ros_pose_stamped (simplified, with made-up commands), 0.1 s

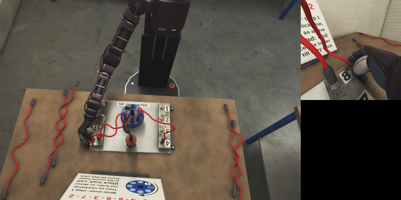R 657 -389 872, 62 31 -72, 51 -86 7, 8, tips 13 27 105, 20 49 106, 5 47 106, -8 34 55, -18 33 50. Base. Camera 983 -153 2069, -44 7 -90, -2 100 8
pose: {position: {x: 0.6568, y: -0.3888, z: 0.8724}, orientation: {x: -0.891, y: -0.256, z: -0.369, w: 0.067}}
gripper: {position: 0.0081}
thumb: {thumb_x: 0.0127, thumb_y: 0.0271, thumb_z: 0.1045}
index: {index_x: 0.0196, index_y: 0.0487, index_z: 0.1057}
middle: {middle_x: 0.0050, middle_y: 0.0469, middle_z: 0.1059}
ring: {ring_x: -0.0084, ring_y: 0.0339, ring_z: 0.0552}
little: {little_x: -0.0181, little_y: 0.0332, little_z: 0.0498}
base: {forward: 0.0000, left: 0.0000, turn_left: 0.000}

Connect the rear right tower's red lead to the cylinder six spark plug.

pose: {position: {x: 0.6568, y: -0.3889, z: 0.8725}, orientation: {x: -0.891, y: -0.256, z: -0.370, w: 0.067}}
gripper: {position: 0.0000}
thumb: {thumb_x: 0.0127, thumb_y: 0.0321, thumb_z: 0.1045}
index: {index_x: 0.0196, index_y: 0.0427, index_z: 0.1052}
middle: {middle_x: 0.0050, middle_y: 0.0428, middle_z: 0.1058}
ring: {ring_x: -0.0084, ring_y: 0.0338, ring_z: 0.0554}
little: {little_x: -0.0176, little_y: 0.0330, little_z: 0.0494}
